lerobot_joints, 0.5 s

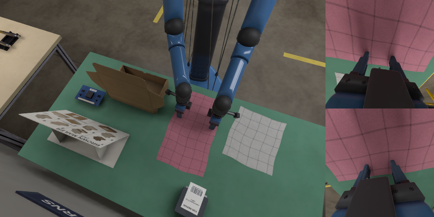R joints -18 18 61 0 -79 -60, 511 -79 813, 0 0 -100, 98 -21 0, 61. L joints -14 25 51 0 -75 -88, 549 102 814, 0 0 -100, -98 21 0, 61. Torso joints 802. Base. Camera 983 -40 1850, -41 -13 -90, -19 98 -5
{"right_j1.pos": -17.7, "right_j2.pos": 18.2, "right_j3.pos": 60.8, "right_j4.pos": -0.2, "right_j5.pos": -79.0, "right_j6.pos": -60.3, "right_grip.pos": 65, "left_j1.pos": -13.5, "left_j2.pos": 24.6, "left_j3.pos": 50.8, "left_j4.pos": 0.2, "left_j5.pos": -75.3, "left_j6.pos": -88.4, "left_grip.pos": 65, "t1.pos": 802.3, "forward.pos": 0.0, "left.pos": 0.0, "turn_left.pos": 0.0}

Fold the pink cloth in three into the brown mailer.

{"right_j1.pos": -17.7, "right_j2.pos": 18.4, "right_j3.pos": 60.2, "right_j4.pos": -0.1, "right_j5.pos": -78.6, "right_j6.pos": -60.2, "right_grip.pos": 62, "left_j1.pos": -13.5, "left_j2.pos": 24.8, "left_j3.pos": 49.9, "left_j4.pos": 0.2, "left_j5.pos": -74.7, "left_j6.pos": -88.4, "left_grip.pos": 64, "t1.pos": 801.6, "forward.pos": 0.2, "left.pos": 0.2, "turn_left.pos": 0.0}
